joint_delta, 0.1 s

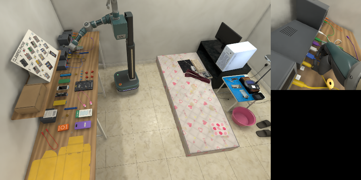R joints 78 6 -110 46 -120 89 -28, 690 -117 24, 30 -6 -95, -13 -99 2, 3, tips 18 33 105, 18 60 106, 6 43 73, -10 40 65, -22 39 58. Torso joints 702. Base. Camera 262 1647 1305, -15 -58 -80, -97 26 -1

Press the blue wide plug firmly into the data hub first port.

R497494510476516497471497t502514493i503488493m500500497r500500497l501500497 B500500500
